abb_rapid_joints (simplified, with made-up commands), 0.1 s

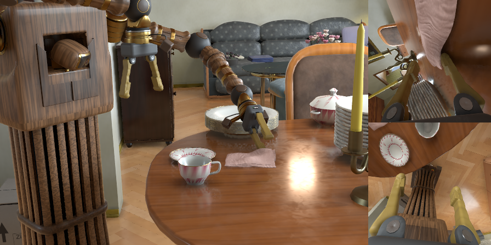R joints 114 7 73 91 113 76 -102, 429 27 235, 0 0 -100, 0 -100 0, 100. L joints 57 64 94 83 -29 -8 -168, 586 352 39, 74 -45 -51, -43 26 -86, 50. Torso joints 398. Camera 1317 -727 450, -68 69 -26, 72 69 -4
T_ROB_R: MoveAbsJ [113.7,7.4,72.7,91.4,112.9,76.4,-102.3], v10, fine, tool0;
T_ROB_R: g_MoveTo 100.0;
T_ROB_L: MoveAbsJ [56.9,63.7,93.7,82.8,-29.4,-8.4,-167.7], v10, fine, tool0;
T_ROB_L: g_MoveTo 49.8;
Set_torso [398.4];

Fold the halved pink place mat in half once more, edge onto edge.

T_ROB_R: MoveAbsJ [113.6,7.4,72.7,91.3,112.9,76.5,-102.4], v10, fine, tool0;
T_ROB_L: MoveAbsJ [56.0,63.2,94.8,82.3,-29.1,-8.8,-168.2], v50, fine, tool0;
T_ROB_L: g_MoveTo 50.0;
